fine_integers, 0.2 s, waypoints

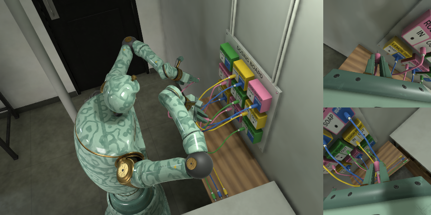R 431 -117 447, 62 -12 -78, -41 -89 -19, 14. L 526 260 300, 77 5 -63, 30 -90 30, 14. Camera 156 -826 1423, 9 65 -76, 96 -27 -11
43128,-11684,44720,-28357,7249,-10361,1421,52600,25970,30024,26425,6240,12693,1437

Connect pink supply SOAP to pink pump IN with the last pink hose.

48103,-10436,47190,-27813,5170,-10991,20,54171,24258,32701,26499,4773,12570,33
